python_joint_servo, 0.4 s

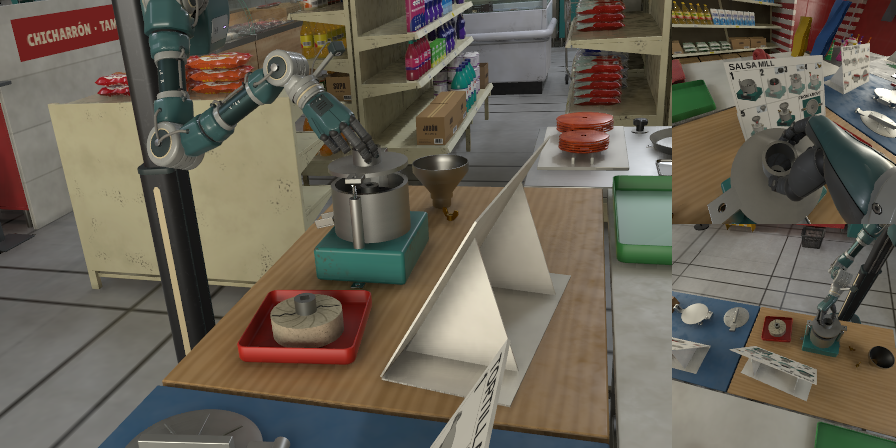R joints -1 25 24 116 11 -78 63, 497 -428 233, 46 20 -86, 42 -91 1, 47, tips 14 16 124, 23 78 126, 6 77 125, -10 43 56, -22 42 51. Torso joints 842. Base. Camera 651 -1730 588, -16 92 -36, 99 13 -9
arm.servo_j([-0.011, 0.436, 0.411, 2.016, 0.192, -1.357, 1.092])
arm.gripper.move(0.047)
arm.move_thumb(0.014, 0.016, 0.124)
arm.move_index(0.023, 0.078, 0.126)
arm.move_middle(0.006, 0.077, 0.125)
arm.move_ring(-0.010, 0.043, 0.056)
arm.move_little(-0.022, 0.042, 0.051)
torso.move(0.842)
base.move(0.000, 0.000, 0.000)

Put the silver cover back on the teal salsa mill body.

arm.servo_j([-0.009, 0.417, 0.404, 2.009, 0.161, -1.356, 1.115])
arm.gripper.move(0.032)
arm.move_thumb(0.018, 0.055, 0.111)
arm.move_index(0.021, 0.056, 0.121)
arm.move_middle(0.006, 0.058, 0.119)
arm.move_ring(-0.011, 0.042, 0.056)
